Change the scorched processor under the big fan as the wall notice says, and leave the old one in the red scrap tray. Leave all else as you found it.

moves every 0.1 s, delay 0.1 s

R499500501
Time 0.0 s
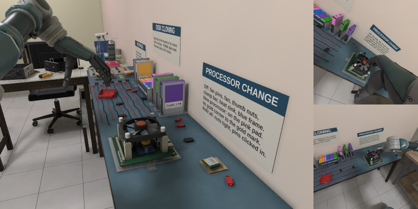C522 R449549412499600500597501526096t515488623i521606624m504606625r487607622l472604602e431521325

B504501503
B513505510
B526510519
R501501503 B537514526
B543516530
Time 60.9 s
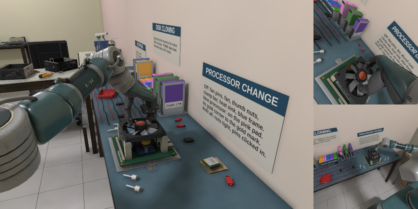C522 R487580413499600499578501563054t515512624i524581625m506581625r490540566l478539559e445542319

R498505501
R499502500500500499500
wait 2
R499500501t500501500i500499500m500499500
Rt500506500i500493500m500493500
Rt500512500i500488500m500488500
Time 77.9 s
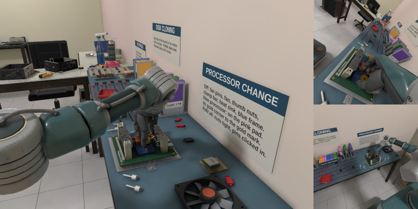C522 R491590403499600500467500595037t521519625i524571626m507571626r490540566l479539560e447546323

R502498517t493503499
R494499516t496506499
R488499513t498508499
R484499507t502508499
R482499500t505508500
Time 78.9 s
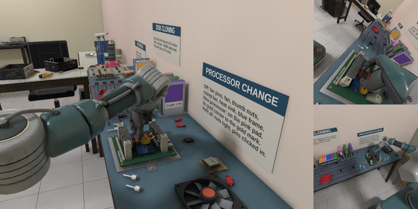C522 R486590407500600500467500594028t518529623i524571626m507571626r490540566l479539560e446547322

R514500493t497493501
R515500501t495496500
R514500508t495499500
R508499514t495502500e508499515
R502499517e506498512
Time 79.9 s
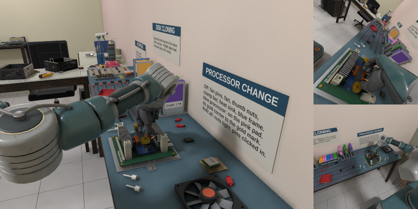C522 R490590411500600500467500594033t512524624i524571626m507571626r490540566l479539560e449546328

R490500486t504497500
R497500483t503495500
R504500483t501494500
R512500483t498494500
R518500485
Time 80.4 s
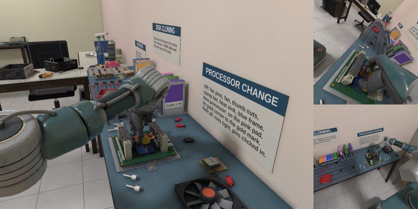C522 R486590405499600500467500594033t518524624i524571626m507571626r490540566l479539560e446546321

R514501491t497498501
R506500497t499501501
hold
hold
Rt500502500i500497500m500498500
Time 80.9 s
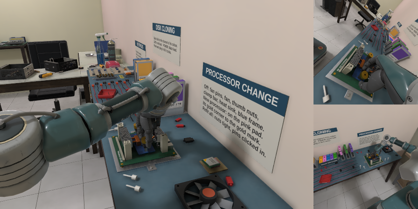C522 R492590401499600500467500594036t515521625i524571626m507571626r490540566l479539560e446546322

Rt499506500i500493500m500494500
Rt499506500
Rt500506500i500494500m500494500
Ri500498499m500498499
R499499500t500505499i499496499m500497499l500500499
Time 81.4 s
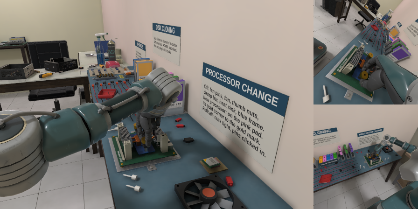C522 R492590401499600500467500594023t515527625i524565626m507565626r490540566l479539560e446546322

Rt501512497i499493498m499495498r500500497l501500497
Rt502517494i499491497m499493497
Ri499490497r500500497l501501497
R499497500t501516495i498489497m500492497r500500497l501500497
R499494500r500500497l500500498
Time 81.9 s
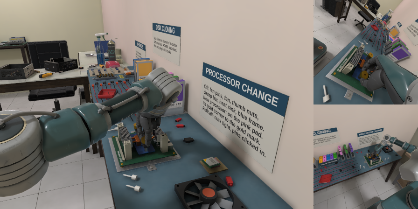C522 R492590400499600500467500594019t515530624i524564625m506563625r490540563l479539557e446546322

R499491501r500500497l500500498
R499491501r500500497l500500498
R498494501
R498497500r500501498l500501498
hold
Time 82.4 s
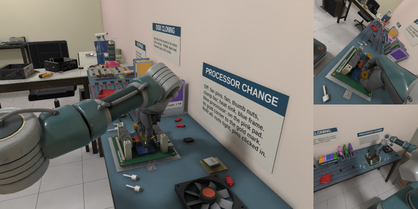C522 R492587401499600500467500594018t515530624i524564626m506563625r491540559l479539553e446545322

hold
R499494501m500493498r499501499l500501499
R499489500e501492499
R500484496500502500500e499492496
R501483489500506500500r500501499l500501499e495493490
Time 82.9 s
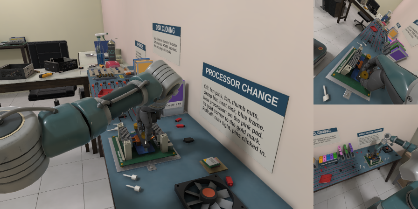C522 R492585400499600500467500594018t515530624i524564626m506563625r490541557l478541552e447544322

R503488478501511500500e490494482
R506495467501517500500
R508504458500521501500
R510509453500524501500
R510513451500525501500
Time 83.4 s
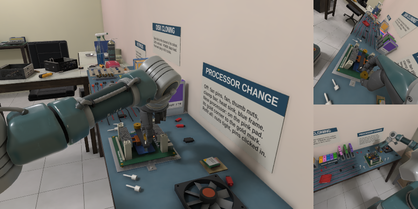C522 R495581387499600501489499599018t515530624i524564626m506563625r490542556l478542551e440541311

R510516451500526500500
R509517453500525500500
R509517456501524500500
R507519464501520500500
R505523474500514500500
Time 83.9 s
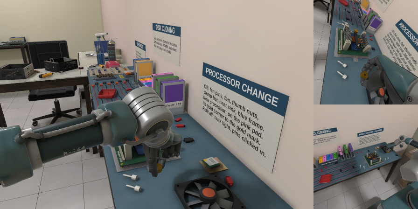C522 R501589363498600502533498594018t515530624i524563626m506563625r490542556l478542551e426539297

R502526486499507500500
R501526496499503500500
R499521501
R498514501500500500500
R498506500
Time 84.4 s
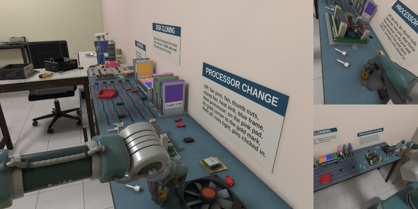C522 R503602356498600502546499589018t515530624i524563626m506563625r490542556l478542551e424540295

hold
hold
Rt502512497i499492498m500495498r500501500
Rt501504499i500497499m500498499
Rt500499500i500501500m500501500r500499500
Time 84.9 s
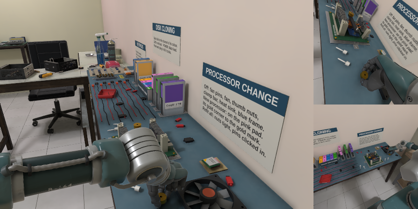C522 R503603355498600502546499589019t515530624i524564626m506563625r490543556l478542551e424541295

Rm500501500r500499500
Rt500498500i499502500m500502500
Rt500497500i500502500m500502500
Rt500493500i500506500m500507500r500500501l500499501
Rt500491501i500507500m500508500r500498503
Rt500491501i500507499m500508500r500499506l501498505
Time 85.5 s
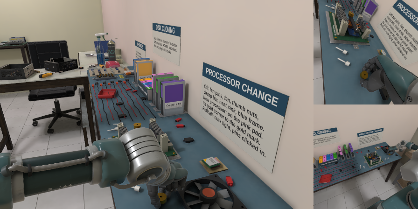C522 R503603355498600502546499589025t515527624i524568626m506567625r490542556l478542551e424541295

Rt500492501i500502500m500503500r500499504l501499504
R499500501i500499500m500499500r500500503l501499506
R499495500r500500502
R498489500t501496500r500500502l500499503
R498476502t501501500r500500502
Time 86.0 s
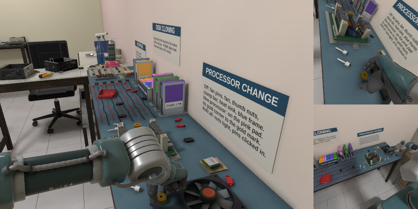C522 R503603356498600502546499589039t515518625i524572626m506572625r490540562l479539558e424541295

R497468508500502500500t500504500r500500502l500500501e499490498
R494466520500506500500r500500502
R490470532500511500500t500503500
R487474542499514500500
R486476548499515499500
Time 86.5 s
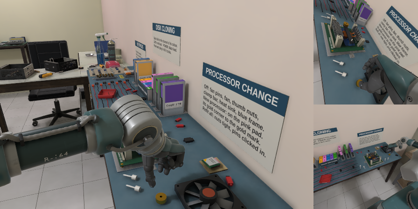C522 R501589362498600502553499585036t515521625i524572626m506572625r490540565l478539559e423537294

R485480552500516499500
R484484553500517500500
R484491554500517500500
R484496555500517500500e529506529
R484500555500517500500e531508535
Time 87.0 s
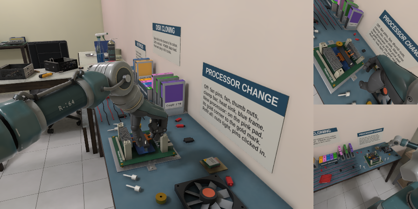C522 R493580388499600501574500567035t515522625i524572626m506572625r490540566l478539559e432538301

R484499554499517500500e532509540
R484500553499516500500e532507546
R485499551500515500500
R487500544500513500500
R490501534500511500500
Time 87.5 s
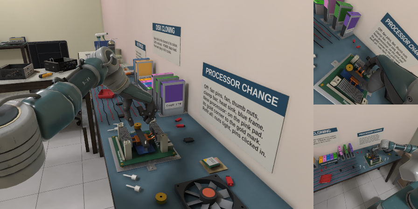C522 R486580415500600500590500543035t515522625i524572626m506572625r490540566l479539559e448542323

R493503521500507500500
R496504511500503500500
hold
R498501501
hold
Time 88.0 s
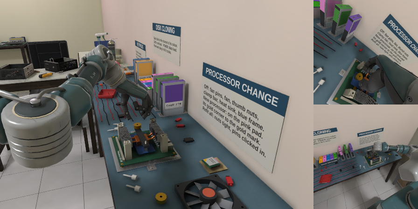C522 R483582425499600500594501533035t515522625i524572626m506572625r490540566l479539559e452544334

hold
R499504500
R499510501
R499515501
R499517501
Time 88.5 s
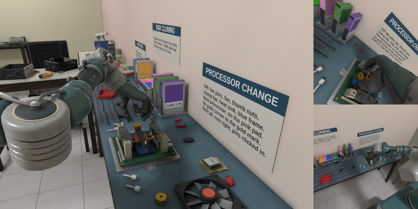C522 R483585425499600500594501533035t515522625i524572626m506572625r490540566l479539559e452545334

R499516500499501499500
R499512500
R499506501500500500500
hold
hold
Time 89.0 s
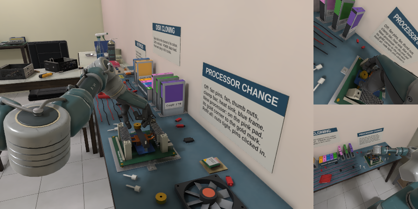C522 R483591425500600499595500533035t515522625i524572626m506571625r490540566l479539559e451548334

hold
Rt500503500i500496500m500498500
Rt500509500i500491500m500492500
Rt500505499i500497500m500498500
Rt501519495i499491497m500491497r500500498l500500499
Rt503531487i498484494m499486493r500500497l501500497
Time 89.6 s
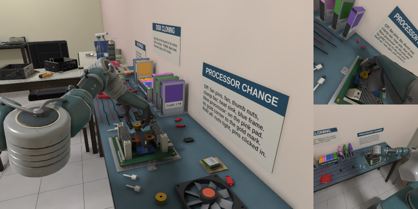C522 R483591425500600499595501533023t515528625i524566626m506566625r490540566l479539559e451549334

Rt505540480i497479492m499480491
R499498501500499499500m499482492r500500497l501501497
R499498501500493499500i497479492m499481492r500500497
R499498501500486500500t505532486i498482494m499485494l500500498
R499498500500477500500t505530486m500486494r500500497l500500498
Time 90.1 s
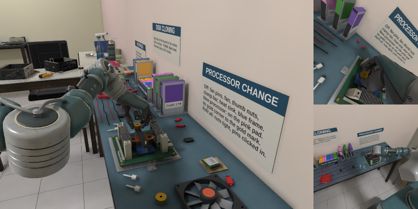C522 R483591425500600499593500536017t515532623i523565625m506563624r490540561l479540555e451548333

R499499500500470500500t503525490i498485496m500489496l500500498e493492480
R499499501500467500500t502524491i498486496m500490496r500501497l500501498
R499499501500466500500t501522491m500491496l500501498
R499499501500466500500t501521492i498487495m500491496
R499499500500466500500t501520493i498488496m500492497r499501499l500501499
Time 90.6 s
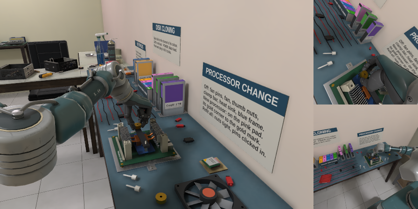C522 R483591425500600499564501576018t516532623i524565625m506563625r491541557l479541552e449545326

R499499500500466500500l500501499
R499499500500466500500t502523492i498487496m500491496r499502499
R499499501500465500500t502524491m500490496
R499499501500465500500i499486496
R498499501500466500500
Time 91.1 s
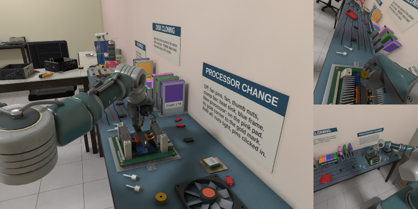C522 R484591425500600499510501600018t516531624i523565625m506563624r490542556l478542551e449546327

R498499501500468500500t501524491
R498499500500479500500
R498499500500491500500t502526489i497485495m499489495
Rt503529487i497484494m499487494
Rt504531486i497483494m500486494
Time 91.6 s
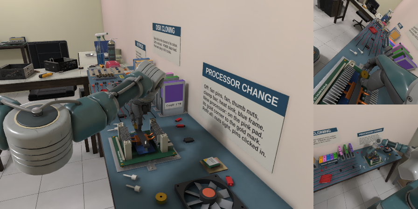C522 R484591425500600500467500595018t515531624i524565625m506563625r490543556l478542551e452548334

Rt503524491i498487496m500490496
Rt501508498i499495499m500496499
Rt500499500i500501500m499500500
R498500501t500499500i500501500m500501500
Rt500499500i500502500m500502500
R498500500499500500500t500499500i500502500m500502500
Rt500494500i500505500m500506500r500499501l500499501
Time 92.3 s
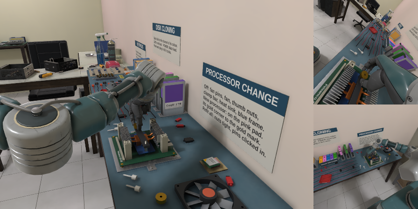C522 R484591425500600500467500595023t515529624i524567626m506566625r490543556l478542551e452548335

Rt500493500m500507500r501497503l500500503
Rm501504500r500498506l500499504
Rt501498500r500499504l501497504
R500499502r500500503l501498505
R503498510r500500502
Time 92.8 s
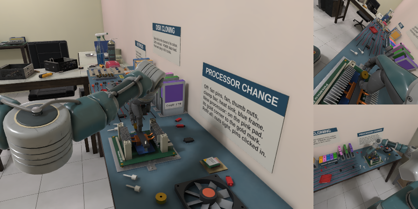C522 R483591425500600499467500595035t515522624i524571626m506572625r490540561l478539556e452548335

R506498519r500500502e507497519
R503498523r500500502l500500502e506498519
R497498520r500500502e504499514
R490499516501500499500t500504500r500500502e502500507
R485499512t501506500r500500502
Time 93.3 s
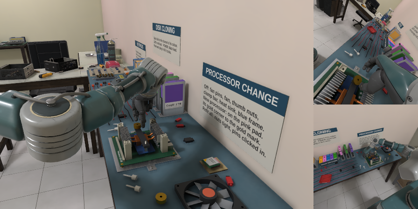C522 R485590433500600499467501595039t513517624i524571626m506572625r490540565l478539560e454547342

R482499505t504507500
R481499498t507506500
R485500490t508502500
R491501485t507498501
R499501483t504496501
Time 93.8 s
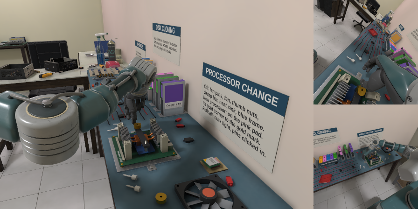C522 R478590434501600500467500594029t516528624i524572626m506572625r490540566l478539560e454547339

R505500485t501494501
R511500489t499492501
R515500495t496492501
R515500503t494493501
R513500510t492496500
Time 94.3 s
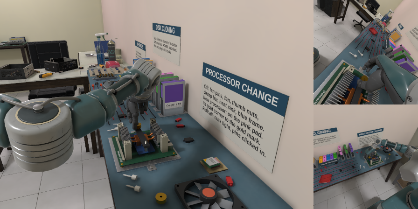C522 R482590428500600500468500595036t522520625i524572626m506572625r490540566l478539560e452547336

R507499515t492500500
R500498517t494503499
R492498515t496506499
R486499512t499508499
R483499505t502509499
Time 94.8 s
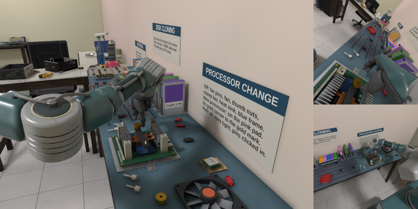C522 R484590434500600500467500595041t509516624i524572626m506572625r490540566l478539560e454547342

R482499498t506508500
R484500490t508505500
R489501485t509500501e496498485
R498501483t508496501
R506501484t505493502
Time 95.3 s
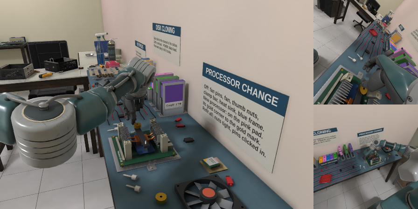C522 R477590432500600500467500594026t515530623i524572626m506572625r490540566l478539560e453547338

R512501489t501491502
R515501495t498490502
R515500503t495491501
R514500510t492494500
R507499515t491498499
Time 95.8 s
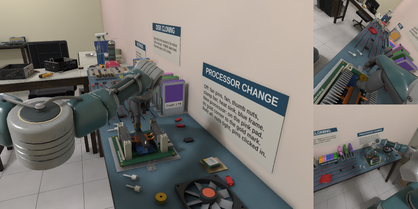C522 R484590428500600500468500595039t521518625i524572626m506572625r490540566l478539560e453547337

R500499517t492503499
R492498515t495506499
R486499512t498508500
R482499505t502509500
R481499498t506508500
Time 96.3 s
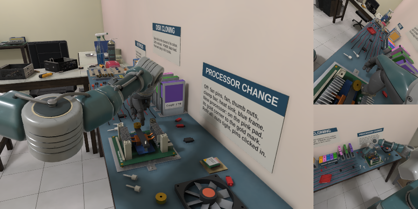C522 R482590435500600500467500595039t507518624i524572626m506572625r490540566l478539560e454547342

R484500490t509505500
R490501485t510500501e496498485
R499501483t508496501
R506501484t505493501
R512501488t501491501
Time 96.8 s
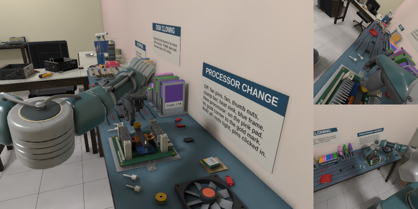C522 R478589430500600500467500594027t519530623i524572626m506572625r490540566l478539560e453547337

R515501495t497490502
R515500503t495492502
R513499510t492495501
R507499515t492500500
R500499517t493503499
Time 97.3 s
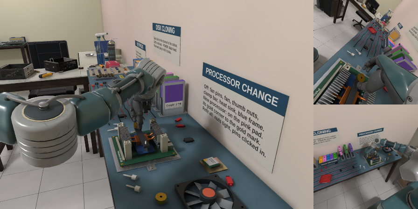C522 R485590430500600500468500595041t518515625i524572626m506572625r490540566l478539560e453547338

R492499515t495506499
R486499512t499508499
R482499505t502509499
R481500498t506508499
R484500490t509505500
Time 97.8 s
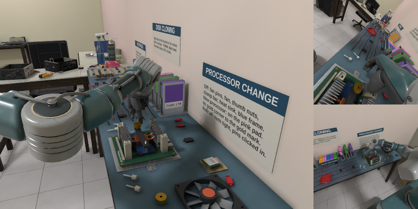C522 R481589436501600500467500594033t507523623i524572626m506572625r490540566l478539560e454547342

R490501485t509500501
R499501483t506497501e496497486
R506501485t502494501
R512501490t500493501
R515500496t498494501
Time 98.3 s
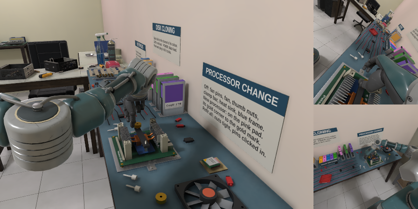C522 R479590429500600500467500595031t520525624i524572626m506572625r490540566l478539560e452546335

R515500503t495496501
R513500510t494500500
R506500515t495502500
R499499517
R491499515t499504500
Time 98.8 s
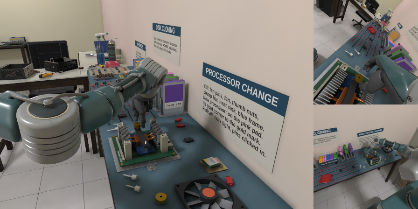C522 R485590432500600500467500595038t513518625i524572626m506572625r490540566l478539560e454547340

R486499511t501504500
R482500504
R482500497t504502500
R485501489t505499500
R491501484t505496500
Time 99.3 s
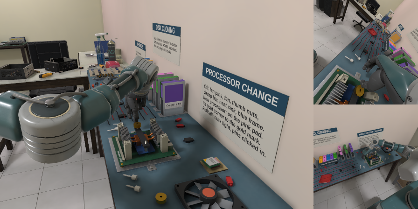C522 R479589435500600500467500594030t513527624i524572626m506572625r490540566l478539560e454547341

R499501482t503494500
R507500483t500493500e497497489
R514500485t498495500
R518500487
R512500492t498499501
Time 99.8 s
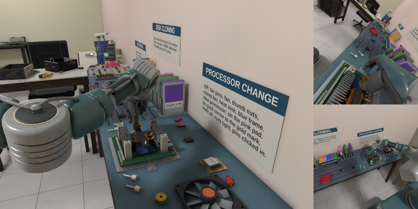C522 R481590427500600500468500595036t517521624i524572626m506572625r490540566l478539560e452547334

Rt499501501
Rt499502500
hold
Rt500504500i500497500m500498500
Rt500507500i500494500m500495500
Rt500504500
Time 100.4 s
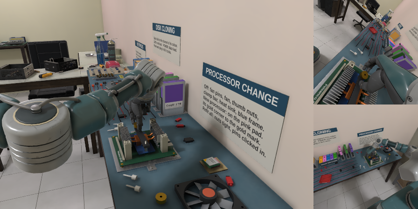C522 R484590425500600500467500595034t515522624i524571626m506571625r490540566l478539560e452547334

Rt500505500i500494500m500495500
Rt500504500m500495500
Rt500504500i500499500
R499500500t500503499i499497499m500499500
Rt501510497i499493498m500497498r500500498l501500498
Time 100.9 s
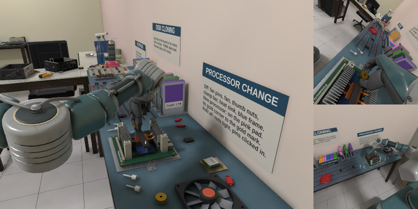C522 R484590425500600500467500595022t515528625i524565626m506565626r490540566l478539560e452547334

Rt501516495i499490497m499494497r500500497
Rm499493497r500500497l501500497
R499499500t501516495i498489497m500492497r500500497
R499496500r500500497l501500497
R499493500r500500497
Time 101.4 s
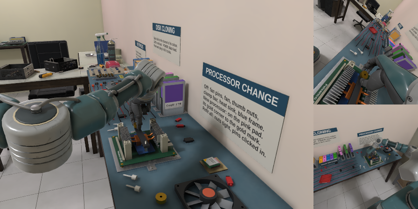C522 R484590425500600500467500595019t515530624i524564626m506564625r490540562l479539557e452547334

R499491500r500500497l500500498
R499491501t501510498i499492498m499495499r500501497l500500498
Rl500500498
R498497501t501511497r500501498l500501498
hold
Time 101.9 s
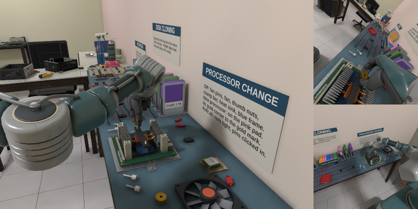C522 R484587425500600500468500595019t515529624i524563626m506563625r490540558l479539553e452545334

hold
Ri499493498m500497498r499501499l500501499
hold
R499497501
R499491501t502512497i499492498m500495499r500502499l500501499
